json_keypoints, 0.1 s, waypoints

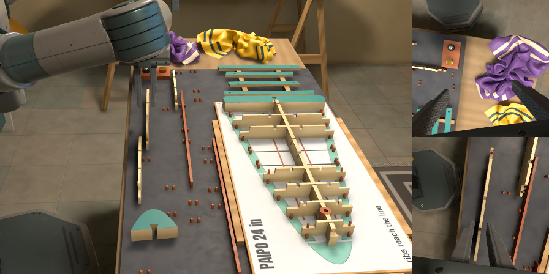R 445 -215 964, 0 0 -100, 96 -30 0, 25. L 639 173 1105, 0 0 -100, 0 100 0, 128. Base. Camera 138 -1313 1620, 34 76 -56, 92 -38 4
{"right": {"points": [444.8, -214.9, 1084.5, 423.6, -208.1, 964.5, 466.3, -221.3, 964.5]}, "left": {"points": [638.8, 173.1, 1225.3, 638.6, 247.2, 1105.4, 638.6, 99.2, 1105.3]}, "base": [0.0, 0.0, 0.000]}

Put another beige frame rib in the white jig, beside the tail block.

{"right": {"points": [445.9, -214.8, 1048.0, 428.0, -209.0, 928.0, 464.0, -220.2, 928.0]}, "left": {"points": [639.2, 173.3, 1225.0, 639.1, 247.3, 1105.0, 639.1, 99.3, 1105.0]}, "base": [-0.1, -0.1, 0.000]}
